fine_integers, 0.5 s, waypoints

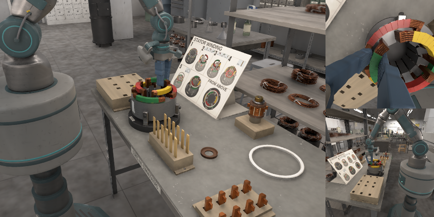R 463 -237 153, 0 1 -100, -98 -18 0, 19. Base. Camera -292 -941 567, 65 60 -46, 68 -74 0
46257,-23713,15265,-24123,20020,162,1855,0,0,0

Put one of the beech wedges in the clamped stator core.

44541,-25189,20698,-23644,20590,206,3355,3,26,0
